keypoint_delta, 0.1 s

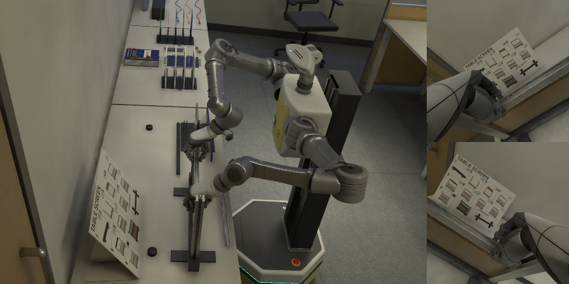R 32 1080 1281, -4 100 -5, -100 -4 -5, 13, tips 16 36 134, 26 65 135, 7 65 135, -11 47 60. L 43 1079 1017, -4 100 5, 100 4 4, 13, tips 16 -36 134, 26 -65 135, 7 -65 135, -11 -46 60. Base. Camera 1317, 6 61 79, 100 -9 0

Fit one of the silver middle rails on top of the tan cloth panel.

R500524500487500500513501501t499519493i498490497m499490496r500500500 L501524500486500500511501501t496479492i498510496m499511495r500500500 B500500500
